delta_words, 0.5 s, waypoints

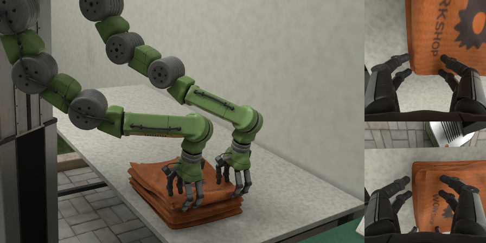R 55 680 1188, -8 99 14, -54 -16 83, 60, tips 18 -38 146, 18 38 146, -18 38 147, -18 -38 146. L 214 680 1291, -8 99 13, -54 -16 83, 61, tips 18 38 147, 18 -38 146, -18 -38 146, -18 38 147. Base. Camera 775, 3 34 94, 100 -8 0

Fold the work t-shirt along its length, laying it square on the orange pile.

R up 23 away 1 open 46t500475500i500525500m500525500r500475500 L up 23 away 1 tipaway 0 open 45t500524500i500475500m500475500r500525500 B500500500
